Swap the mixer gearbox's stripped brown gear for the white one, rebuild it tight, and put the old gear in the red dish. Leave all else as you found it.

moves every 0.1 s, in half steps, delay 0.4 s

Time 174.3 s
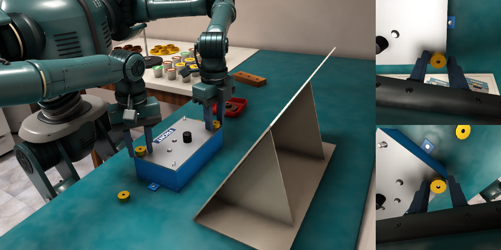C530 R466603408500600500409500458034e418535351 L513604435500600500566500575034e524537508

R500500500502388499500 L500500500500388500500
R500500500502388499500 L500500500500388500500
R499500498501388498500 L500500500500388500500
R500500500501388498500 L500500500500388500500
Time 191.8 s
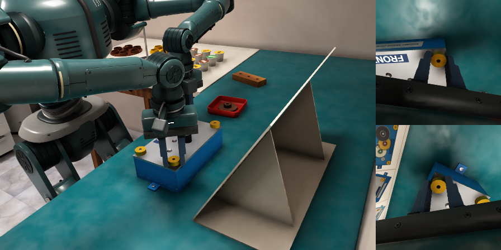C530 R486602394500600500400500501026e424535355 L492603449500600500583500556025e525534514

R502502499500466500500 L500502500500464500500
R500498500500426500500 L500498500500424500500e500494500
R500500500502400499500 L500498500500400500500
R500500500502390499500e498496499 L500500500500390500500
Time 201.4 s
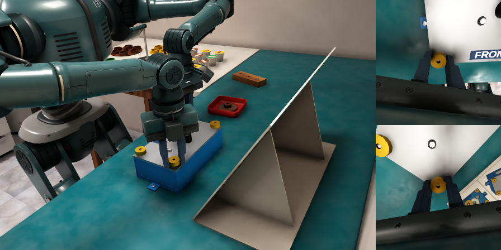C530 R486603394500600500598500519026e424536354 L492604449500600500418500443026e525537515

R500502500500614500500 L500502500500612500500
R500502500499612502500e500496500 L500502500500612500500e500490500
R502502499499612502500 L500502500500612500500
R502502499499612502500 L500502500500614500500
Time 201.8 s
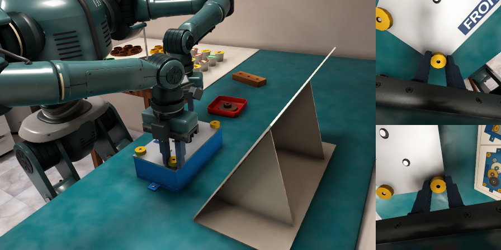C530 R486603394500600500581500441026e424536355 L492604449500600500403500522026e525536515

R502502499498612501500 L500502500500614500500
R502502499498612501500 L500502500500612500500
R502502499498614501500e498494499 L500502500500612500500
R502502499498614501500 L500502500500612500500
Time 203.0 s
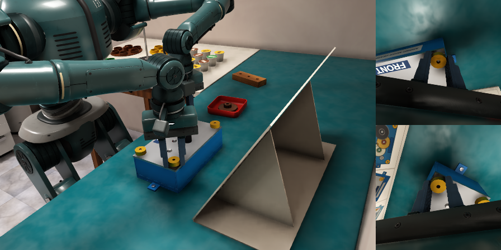C530 R486603394500600500400500499026e424535355 L492604449500600500591500540026e525534514

L500502500500512500500
hold
hold
R500500500500476500510 L500502500500476500510
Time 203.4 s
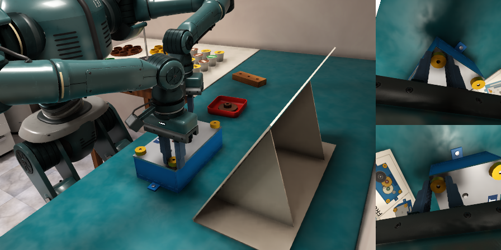C530 R486603394500600500420500561026e424535355 L492604449500600500597500476025e525534514

R500500500500450500508 L500502500500448500508e499496498
R499500498500422500500 L500502500500420500500
R499500498500400500500e498496499 L500498500500400500500
R500500500502390499500 L500498500500390500500
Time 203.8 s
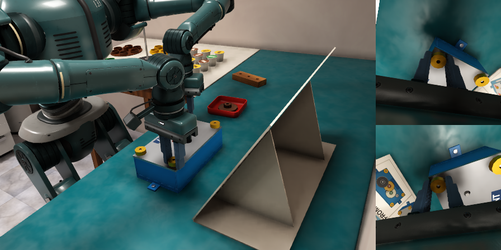C530 R486603394500600500424500565026e424535355 L492604449500600500596500470025e525534514

R501500502502388499500 L502500499500388500500
R500502500502388499500 L502500499500386500500
R500500500499388498500 L500500500500386500500e500498500
R500500500499388498500 L500500500500388500500
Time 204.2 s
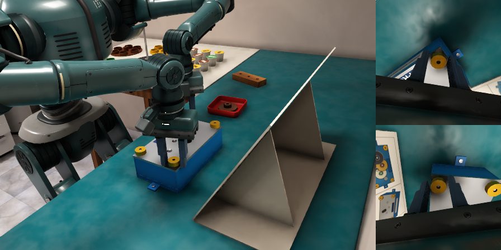C530 R486603394500600500401500517034e424535355 L492604449500600500597500524033e525534514

R500500500500388500500e500496500 L500500500500388500500
R502500499502388499500 L500500500500388500500
R502500499502388499500 L500500500500388500500
R500500500502388499500 L500500500500388500500
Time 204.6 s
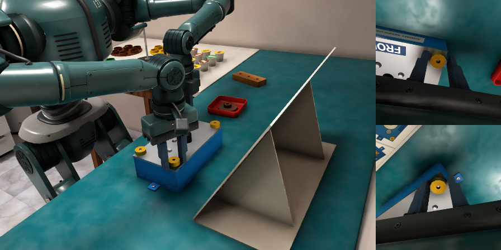C530 R486603394500600500421500439034e424536355 L492604449500600500547500588033e525535514

R498500501501386498500 L500500500499388498500
R500500500501386498500e500496500 L500500500499388498500e500498500
R500500500499388498500 L498500501500388500500
R500500500500388500500 L500500500498388501500
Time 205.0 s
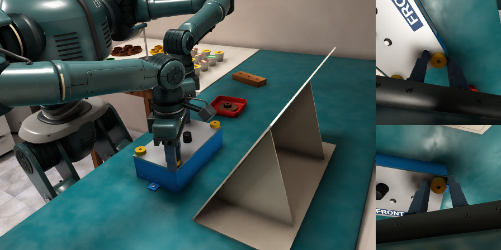C530 R487603394500600500492500400034e424536355 L492604449500600501467499594033e525535514

R500502500500388500500 L500500500500388500500
R500500500502388499500 L500500500500388500500
R500500500502388499500 L500500500500388500500e501502502
R500500500502388499500 L500498500500388500500
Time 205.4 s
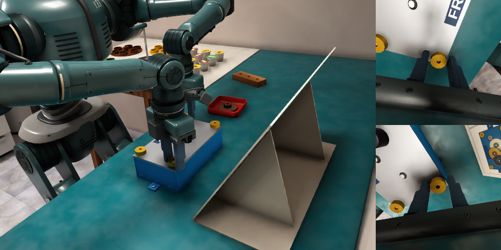C530 R486603394500600500569500427034e424536355 L492604449500600500408500539033e525536514

R500500500501388498500 L500500500500388500500
R500500500499388498500 L500500500500386500500e502504499
R500500500500388500500e500494500 L500500500500386500500
R500500500500388500500 L500500500500388500500
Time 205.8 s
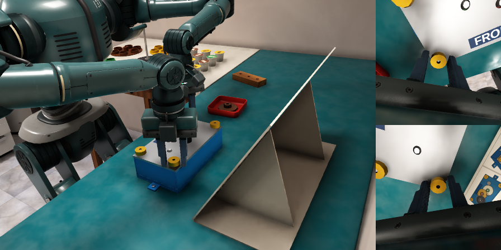C530 R486603394500600500600500502034e424536355 L492604449500600500409500459033e525537515

R500500500502388499500 L500500500500388500500
R500502500502388499500 L500500500500388500500
R500500500502392499500 L500500500500392500500e499500498
R500500500499410498500 L500500500502412499500
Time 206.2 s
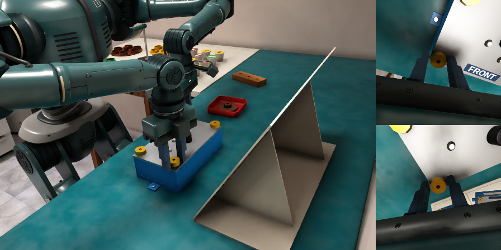C530 R486603394500600500566500575034e424536355 L492604449500600500470500405033e525538515

R500498500499438498488 L500500500502440499488
R500498500500488500500e500494500 L500500500500488500500
R500500500501536502500 L500500500498536501500
R500502500498576501500 L500500500500576500500
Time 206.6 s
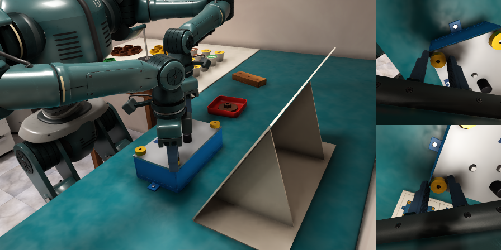C530 R486603394500600500490500600034e424537355 L492604449500600500549500413033e525539516

R500502500498600501500 L500500500500600500500
R500502500500610500500 L500500500500610500500
R500502500501614502500e500494500 L500500500500612500500e502500499
R500502500501614502500 L500500500500612500500e499490498
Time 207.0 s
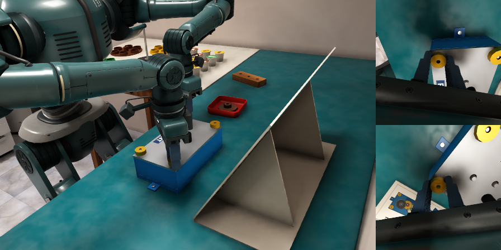C530 R486603394500600500477500597026e424536355 L492604449500600500560500420026e525539515

R500502500499612502500 L500500500500612500500
R500502500498612501500 L500500500500614500500
R500502500498612501500 L500500500500612500500
R500502500499612502500 L500500500500612500500e499492498
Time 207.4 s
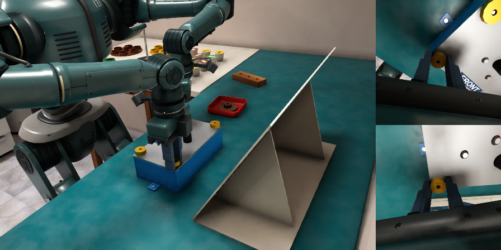C530 R486603394500600500552500585026e424536355 L492604449500600500487500401026e525539515

R500502500499612502500 L500500500500612500500
R500502500499612502500 L500500500500612500500
R500502500501614502500 L500500500500614500500
R500502500500614500500 L500500500500614500500
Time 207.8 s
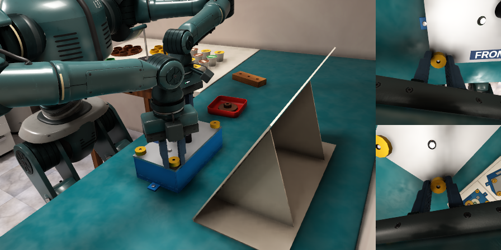C530 R486603394500600500598500519026e424536355 L492604449500600500418500443025e525538515

R500502500498612501500 L500500500500612500500e499490498
R500502500499612502500 L500500500500612500500
R500502500501612502500e500494500 L500500500500612500500
R500502500500612500500 L500500500500612500500
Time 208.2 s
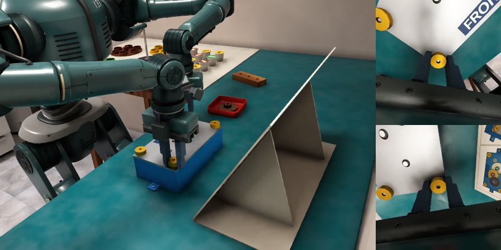C530 R486603394500600500580500440026e424536355 L492604449500600500403500523025e525537515

R500502500498612501500 L500500500500612500500
R500502500499614502500 L500500500500614500500
R500502500499614502500 L500500500500614500500
R500502500499612502500 L500500500500612500500
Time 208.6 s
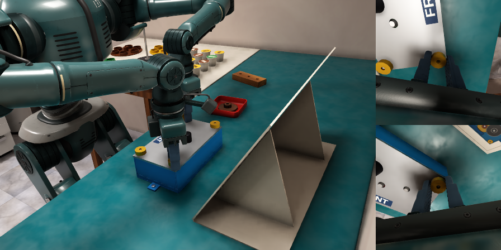C530 R486603394500600500510500400026e424536355 L492604449500600500451500587025e525535515

R500502500498612501500e500496500 L500500500500612500500
R500502500498612501500 L500500500500612500500
R500502500499612502500 L500500500500612500500
R500502500501612502500 L500500500500612500500e500490500
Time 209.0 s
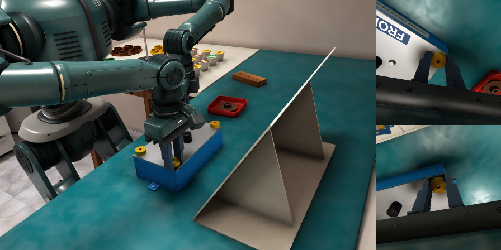C530 R486603394500600500433500426026e424536355 L492604449500600500532500595025e525535515

R500502500501610502500e501492502 L500500500500610500500
R500502500501590502500 L500500500500590500500
R500500500499564502500 L500500500500564500500e499496496
R500500500500536500500e499502498 L500500500500536500500
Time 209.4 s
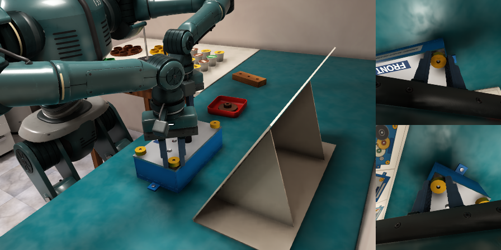C530 R486603394500600500400500499026e424536355 L492604449500600500591500541025e525534514

hold
R500500500500502500500
hold
R500500500500496500510 L500500500500496500510
